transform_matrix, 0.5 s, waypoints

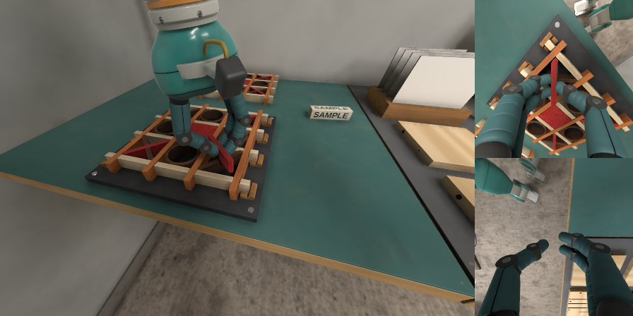R 313 -101 919, 0 1 -100, 86 51 0, 15, tips 0 -17 145, 12 15 147, -12 16 146. L 302 212 885, 12 -5 -99, -93 35 -13, 1, tips 0 10 144, 12 -9 146, -12 -8 147. Base. Head 42 42. Camera 170 56 1041, 55 50 -67, 67 -74 0
right matrix: -0.514 0.858 0.001 0.313 0.858 0.514 0.007 -0.101 0.005 0.004 -1.000 0.919; gripper: 0.015; thumb: 0.000 -0.017 0.145; index: 0.012 0.015 0.147; middle: -0.012 0.016 0.146
left matrix: -0.349 -0.929 0.118 0.302 -0.937 0.346 -0.049 0.212 0.004 -0.128 -0.992 0.885; gripper: 0.001; thumb: 0.000 0.010 0.144; index: 0.012 -0.009 0.146; middle: -0.012 -0.008 0.147
base: 0.000 0.000 0.000
head: 0.735 0.731

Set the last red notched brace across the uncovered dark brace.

right matrix: -0.513 0.858 0.001 0.313 0.858 0.513 0.004 -0.101 0.003 0.003 -1.000 0.919; middle: -0.012 0.016 0.147
left matrix: -0.341 -0.932 0.125 0.303 -0.940 0.338 -0.042 0.212 -0.003 -0.132 -0.991 0.881; gripper: 0.000; thumb: 0.000 -0.018 0.126; index: 0.012 0.017 0.131; middle: -0.012 0.017 0.132
head: 0.733 0.730
